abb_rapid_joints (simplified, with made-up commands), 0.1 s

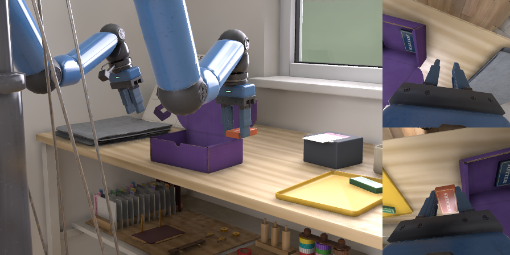R joints -7 19 93 -2 -109 20, 552 -168 882, 5 -2 -100, 25 97 -1, 44. L joints 3 25 86 11 -100 -11, 622 204 907, 20 -18 -96, 21 97 -14, 32. Torso joints 689. Base. Camera -773 -809 1166, 85 50 -18, 50 -86 -1
T_ROB_R: MoveAbsJ [-6.5,19.2,92.5,-1.7,-108.8,20.4], v10, fine, tool0;
T_ROB_R: g_MoveTo 44.3;
T_ROB_L: MoveAbsJ [3.4,25.3,86.1,11.5,-99.9,-11.5], v10, fine, tool0;
T_ROB_L: g_MoveTo 31.7;
Set_torso [688.8];
Set_base [0.0,0.0,0.0];

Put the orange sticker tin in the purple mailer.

T_ROB_R: MoveAbsJ [-12.4,23.2,85.3,-1.3,-105.8,25.0], v400, fine, tool0;
T_ROB_R: g_MoveTo 41.7;
Set_base [-0.1,0.0,0.0];
